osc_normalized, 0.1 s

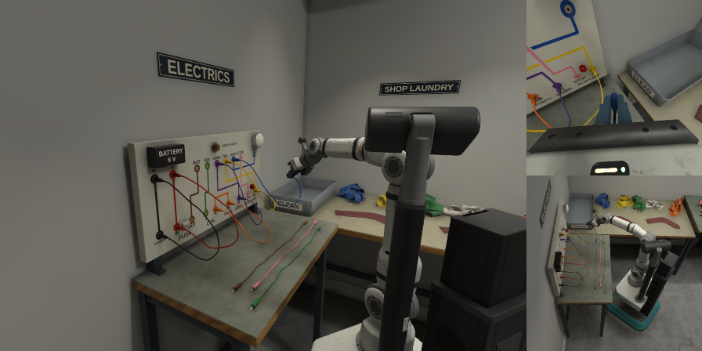R 606 44 224, 76 15 -63, 19 -98 0, 10. Base. Camera -420 597 492, 90 -37 -23, -38 -93 0

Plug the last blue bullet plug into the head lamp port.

[0.084, 0.052, 0.074, -0.002, -0.003, 0.107, 0.99, 0.000, 0.000, 0.000]
